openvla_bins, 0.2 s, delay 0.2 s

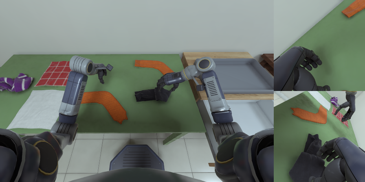R 171 -6 634, -12 53 84, -99 -12 -7, 52, tips 15 13 124, 21 80 126, 4 81 125, -12 80 122, -27 82 109. L -209 -82 666, 0 56 83, 0 83 -56, 53, tips 15 -13 125, 21 -81 126, 4 -81 125, -13 -81 122, -27 -83 109. Base. Head 0 56. Camera 1410, 0 -56 -83

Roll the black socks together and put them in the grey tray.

133 133 134 130 128 152 139 128 128 128 128 128 128 128 128 128 128 128 128 128 128 128 128 128 128 128 128 128 140 128 128 128 128 128 128 128 128 128 128 128 128 128 128 128 128 128 128 128 128
